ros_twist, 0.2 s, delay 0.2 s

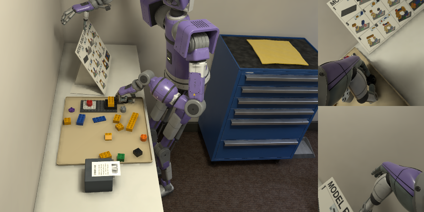R 476 -274 1206, 39 0 -92, 92 0 39, 96, tips 15 -12 123, 21 106 124, 4 106 125, -13 107 122. L 297 15 861, 0 0 -100, -83 56 0, 16, tips 17 -25 106, 17 -67 107, 6 -44 72, -10 -40 64. Base. Camera 905 1318 1990, -42 -66 -62, -88 46 11

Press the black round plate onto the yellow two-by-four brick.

right_twist: {linear: {x: 0.000, y: 0.000, z: 0.000}, angular: {x: 0.00, y: 0.00, z: 0.00}}
right_gripper: {position: 0.096}
right_thumb: {thumb_x: 0.000, thumb_y: 0.000, thumb_z: 0.000}
right_index: {index_x: 0.000, index_y: 0.000, index_z: 0.000}
right_middle: {middle_x: 0.000, middle_y: 0.000, middle_z: 0.000}
right_ring: {ring_x: 0.000, ring_y: 0.000, ring_z: 0.000}
left_twist: {linear: {x: 0.000, y: 0.000, z: 0.000}, angular: {x: 0.00, y: 0.00, z: 0.00}}
left_gripper: {position: 0.000}
left_thumb: {thumb_x: 0.000, thumb_y: 0.000, thumb_z: 0.000}
left_index: {index_x: 0.000, index_y: 0.000, index_z: 0.000}
left_middle: {middle_x: 0.000, middle_y: 0.000, middle_z: -0.005}
left_ring: {ring_x: 0.000, ring_y: -0.003, ring_z: -0.007}
cmd_vel: {linear: {x: 0.000, y: 0.000}, angular: {z: 0.00}}
